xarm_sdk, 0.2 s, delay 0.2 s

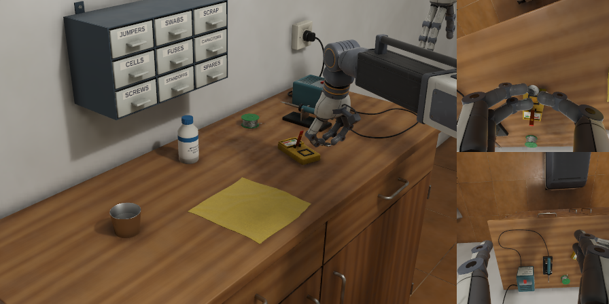R 506 -419 297, 0 0 -100, 0 100 0, 126, tips 0 -75 146, 12 74 147, -12 74 147. L 632 -122 75, 17 -13 -98, 31 95 -7, 9, tips 0 15 129, 12 -15 132, -12 -6 130. Camera -18 998 685, 59 -68 -45, -76 -65 0
right.set_servo_cartesian([506.3, -418.6, 297.0, 179.9, -0.1, 179.9])
right.set_gripper_position(850)
right.move_thumb(0.0, -74.9, 145.6)
right.move_index(11.5, 73.6, 146.7)
right.move_middle(-11.5, 73.6, 146.7)
left.set_servo_cartesian([632.4, -121.8, 74.8, -175.9, 11.6, 162.7])
left.set_gripper_position(58)
left.move_thumb(0.0, 15.0, 129.4)
left.move_index(11.5, -15.0, 131.5)
left.move_middle(-11.5, -6.4, 129.6)

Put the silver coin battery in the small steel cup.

right.set_servo_cartesian([506.4, -418.6, 296.9, 180.0, -0.1, 180.0])
left.set_servo_cartesian([632.9, -30.4, 86.1, -176.8, 13.5, 168.9])
left.set_gripper_position(31)
left.move_thumb(0.0, 13.0, 128.4)
left.move_index(11.5, -10.3, 129.5)
left.move_middle(-11.5, -6.0, 129.2)
